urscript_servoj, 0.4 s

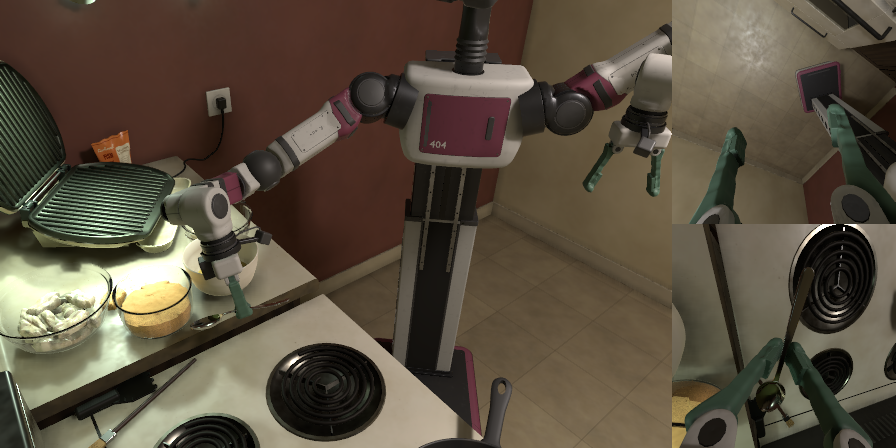R joints 35 53 56 -118 97 -132, 497 -403 123, 14 26 -96, 87 44 24, 6. L joints 5 130 126 -53 72 -151, 271 287 318, 0 0 -100, 0 -100 0, 100. Torso joints 820. Camera 1183 -134 775, -83 -11 -54, -14 99 1
servoj([0.6078, 0.9248, 0.9812, -2.0555, 1.7003, -2.2998]) # right
rq_move(240) # right
servoj([0.0955, 2.2761, 2.1961, -0.9191, 1.2617, -2.6274]) # left
rq_move(0) # left
set_torso([0.820])

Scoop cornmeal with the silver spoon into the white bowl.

servoj([0.6147, 0.9358, 0.9967, -2.0495, 1.7182, -2.2875]) # right
rq_move(255) # right
servoj([0.1006, 2.2780, 2.1926, -0.9139, 1.2671, -2.6304]) # left
set_torso([0.812])
